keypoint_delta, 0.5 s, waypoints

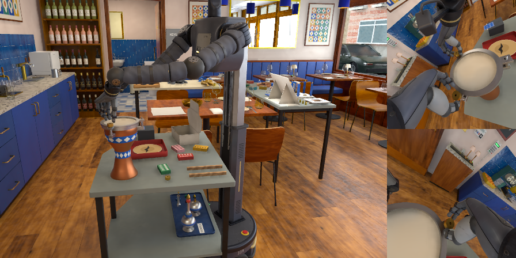R -428 370 1431, 0 100 0, -100 0 4, 30, tips 15 24 124, 24 69 125, 6 69 125, -9 40 62, -21 39 56. L -365 346 1263, 0 100 0, 68 0 -73, 36, tips 15 -21 124, 23 -72 125, 6 -73 125, -10 -40 66, -22 -39 59. Base. Camera 666, 0 30 95, 100 0 0

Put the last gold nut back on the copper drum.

R500500500487500530516501470t500500500i500500500m500500500r500500501l500500501 L565500487516499512486499488t500501500i500500500m500500500r500500500l500500500 B500500500
